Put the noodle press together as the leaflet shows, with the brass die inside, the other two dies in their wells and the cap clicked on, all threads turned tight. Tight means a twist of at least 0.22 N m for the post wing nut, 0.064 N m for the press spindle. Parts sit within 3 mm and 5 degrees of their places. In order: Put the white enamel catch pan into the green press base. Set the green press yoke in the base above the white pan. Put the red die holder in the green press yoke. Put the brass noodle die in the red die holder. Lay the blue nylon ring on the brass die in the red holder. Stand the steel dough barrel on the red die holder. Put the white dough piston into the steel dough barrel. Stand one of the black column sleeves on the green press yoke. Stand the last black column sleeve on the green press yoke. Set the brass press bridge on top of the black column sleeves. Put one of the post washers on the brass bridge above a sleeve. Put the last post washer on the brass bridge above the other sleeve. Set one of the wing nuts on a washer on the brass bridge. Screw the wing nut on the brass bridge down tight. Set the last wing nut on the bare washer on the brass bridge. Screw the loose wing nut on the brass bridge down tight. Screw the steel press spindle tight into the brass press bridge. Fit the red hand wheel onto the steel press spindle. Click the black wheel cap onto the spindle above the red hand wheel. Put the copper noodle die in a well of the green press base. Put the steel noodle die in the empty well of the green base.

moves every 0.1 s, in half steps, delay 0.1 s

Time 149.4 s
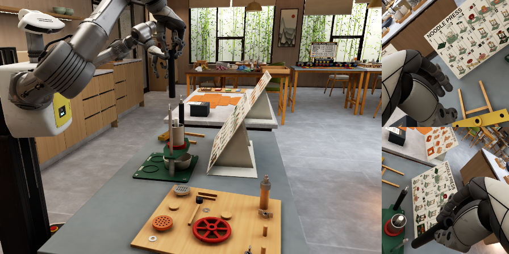C517 R483512489500600499567500574012t516536634i526564635m506564635r488547560e429516413 L465540604500600500402500520028t515471634i525427635m507427635r489457571e394512679

R493512509t498517494
Rt498518494
Rt498518494
Rt498518494
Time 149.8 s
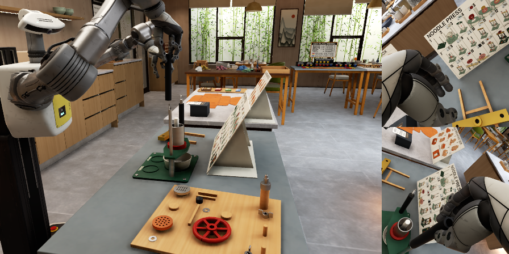C517 R482514490500600500566500575012t516536634i526564635m507565635r488547560e429517413 L465540604500600500402500520028t515471634i525427635m507427635r489457571e394512679

Rt498518494
Rt498518494i498491497
R498500498t498518494
Rt498518494
R498498498t498517494
Rt498517494
Rt498517494
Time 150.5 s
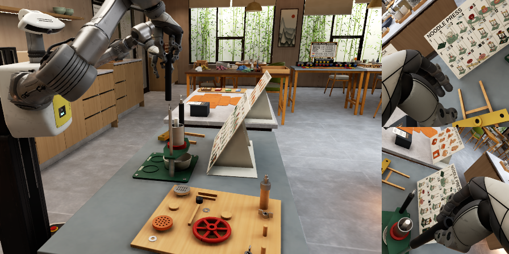C517 R482514490500600500566500575012t516536634i526564635m507565635r488547560e429517412 L465540604500600500402500520028t515471634i525427635m507427635r489457571e394512679

Rt498517494
R498504498502500496500t498517494
R498512494502500494500t498517494
R498522494t498517494
R498532498502500498500t498517494
